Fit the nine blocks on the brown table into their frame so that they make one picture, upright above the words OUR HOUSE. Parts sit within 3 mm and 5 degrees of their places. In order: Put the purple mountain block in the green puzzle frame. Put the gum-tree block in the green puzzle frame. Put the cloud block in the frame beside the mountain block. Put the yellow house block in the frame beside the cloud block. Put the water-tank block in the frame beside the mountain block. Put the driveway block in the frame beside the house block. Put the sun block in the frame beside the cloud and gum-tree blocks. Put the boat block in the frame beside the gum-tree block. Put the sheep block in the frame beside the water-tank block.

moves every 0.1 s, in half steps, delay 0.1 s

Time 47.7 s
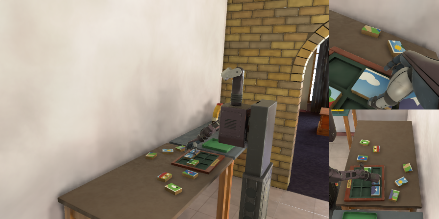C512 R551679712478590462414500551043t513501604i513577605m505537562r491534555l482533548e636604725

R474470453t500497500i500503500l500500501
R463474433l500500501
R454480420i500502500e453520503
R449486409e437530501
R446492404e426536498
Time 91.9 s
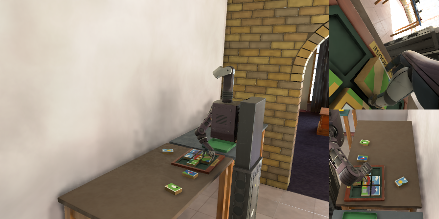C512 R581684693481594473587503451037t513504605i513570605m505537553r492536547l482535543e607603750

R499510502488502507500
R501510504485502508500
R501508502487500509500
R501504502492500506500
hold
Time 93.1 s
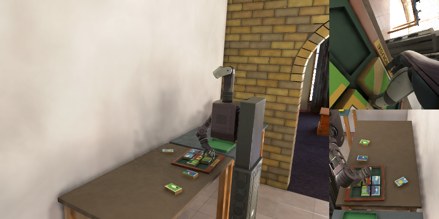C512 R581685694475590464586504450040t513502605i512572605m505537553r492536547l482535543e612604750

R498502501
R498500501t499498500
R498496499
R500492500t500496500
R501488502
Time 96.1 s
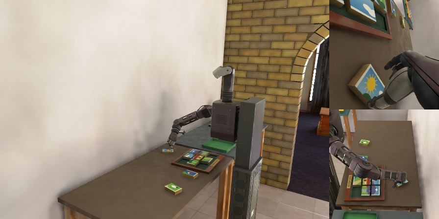C512 R514680738458591499501500400047t513498604i512580605m505536562r492534556l482532549e584608744

hold
hold
R499506498
R497510497
R494518498
R492522500502502501500
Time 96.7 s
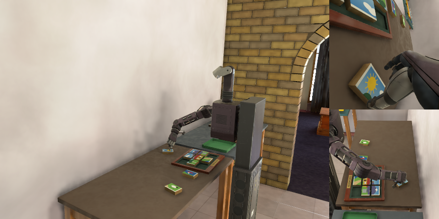C512 R513681737458591499501500400047t513498604i512580605m505536562r492534556l482532549e583609743

R490524497
R490522497e491524487
R492522498e492526485
R492518498t500505500i500495500e491522487
R494512498
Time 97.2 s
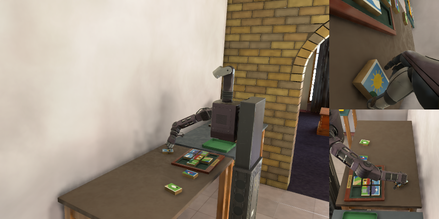C512 R511686737457590500501500400047t513499604i512580605m505536562r492534556l482532549e580615740

R496508499t500505500i500495500
Rt500504500i500495500
Rt500504500i500495500
Rt500504500i500499500
Ri500496500
Rt500508500i501491500m500500498r500500498l501501499
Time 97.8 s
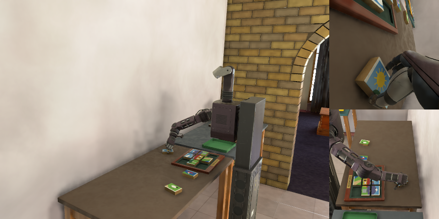C512 R511687737457590500500500400037t513505604i512573605m505536562r492534556l482532549e580615739

Rt500511500i501486500m500500497l501501498
Rr500500497
Rt501513499i501487499m500500497l500500498
R501498498r500500498l500500498
R501492498m500500497r500500498
R500486500
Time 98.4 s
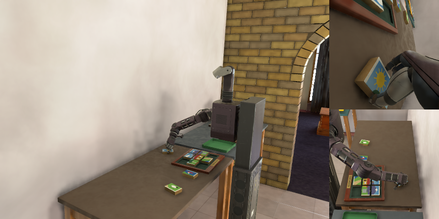C512 R511687737457590500501500400036t513505604i513571605m505536558r492534552l482533546e580615739

R501480498m500500497r500500498l500501498
R499474498
R499470498500502500500r500500498
R498468499501504498500m500501499r500500498l500501498
R501468498499510496500
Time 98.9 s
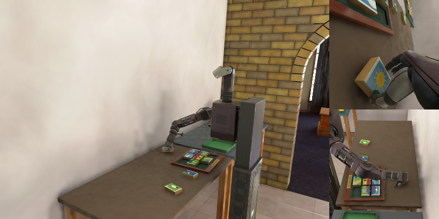C512 R510681737457590501500501400036t513505604i513571605m505536554r492534549l482534544e583611742

R498470499500516494500
R498474499500524492500m500501499r499501499
R496480499501530490500e511470513
R496486499499534487500e507470510
R496490501499536487500e506474508
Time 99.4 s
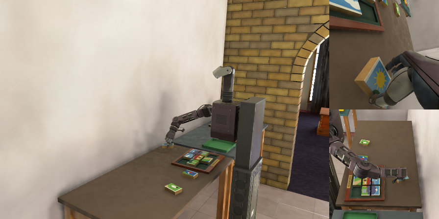C512 R510675738463593507484501401037t513505604i513571605m505538553r491535548l482535543e586606745

R496494501499538489500e506478508
R496496499498538491500
R496496499498540491500
R496496501498540491500
R496498501498540491500
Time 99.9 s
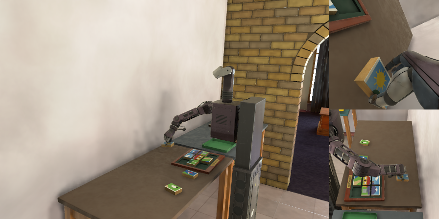C512 R509673739478596516450503413037t513505604i513571605m505538553r491535548l482535543e587599747

R496498501498540493500
R494498500497540495500e492464500
R496498501497540495500
R496498501499540496500e480462496
R496500501501540496500e477462493
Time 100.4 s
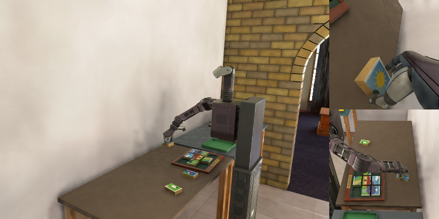C512 R509672739489597520424505435037t513505604i513571605m505538553r491535548l482535543e584591747

R496500501501538498500e474460490
R496500499500532500500e465454484
R498502499502528499500e462458481
R499504498502530499500
R497502497502534499500
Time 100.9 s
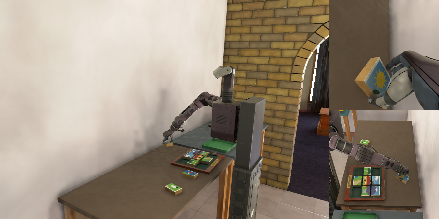C512 R508672740497597524409507460037t513505604i513571605m505538553r491535548l482535543e578582744

R496504501502540499500
R494502507506542500500
R495502505508540500500e517550507
R496504501508538500500
R498506501506534500500
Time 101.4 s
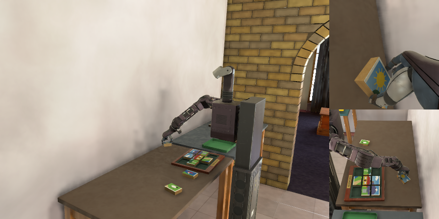C512 R507673741506596527401509492037t513505604i513571605m505538553r491535548l482535543e582593746

R496504501506528500500
R498504499507524498500
R499504498504516499500
R499502498502510499500
hold
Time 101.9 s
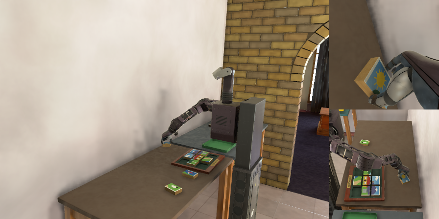C512 R507673741513595529401509513037t513505604i513571605m505538553r491535548l482535543e579595744

hold
hold
B497504497
B492513490
B486523481
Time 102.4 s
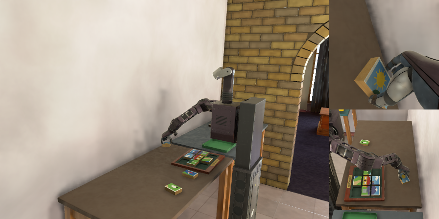C512 R507673741514595529402510515037t513505604i513571605m505538553r491535548l482535543e579595744

B480533473
B475542466
B471550461
B468555457
B466559453
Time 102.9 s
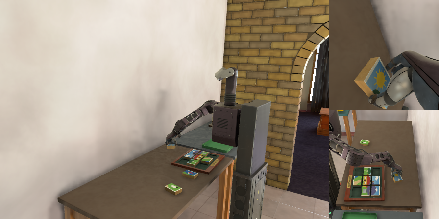C512 R519673728517595527404510526037t513505604i513571605m505538553r491535548l482535543e592595719

B466560452
B466560453
B466558454
B469553458
B473548462
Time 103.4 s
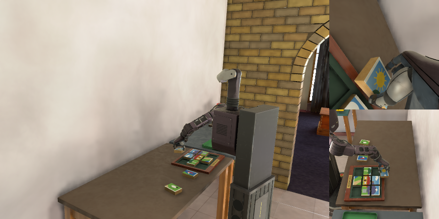C512 R533673705521595524410510542037t513505604i513571605m505538553r491535548l482535543e604595685

B477541467
B482531475
B487521483
B492511491
hold
